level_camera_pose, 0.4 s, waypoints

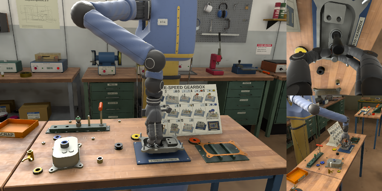R 51 489 860, 0 100 1, 21 1 -98, 14, tips 0 -20 158, 15 17 160, -15 17 160. Base. Camera 552, 1 31 95, 100 -2 0
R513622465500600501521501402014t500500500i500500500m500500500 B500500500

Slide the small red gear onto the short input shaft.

R513625465500600500521500402000t500507497i500495497m500495497
